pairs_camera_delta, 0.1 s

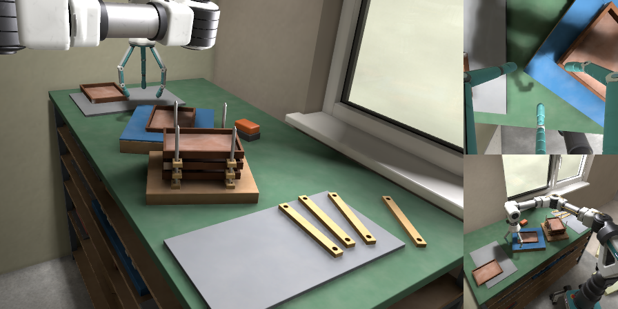R -280 -200 1242, -8 89 44, 16 45 -88, 92, tips 0 -52 199, 45 26 199, -46 26 200. Base. Camera 1290, 8 -89 -44

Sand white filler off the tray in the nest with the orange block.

position x=+42 y=+8 z=-7 rotation rx=-0.7 ry=+6.5 rz=+3.3 grip=+1 thumb thumb_x=+0 thumb_y=+0 thumb_z=+0 index index_x=+0 index_y=+0 index_z=+0 middle middle_x=+0 middle_y=+0 middle_z=-1
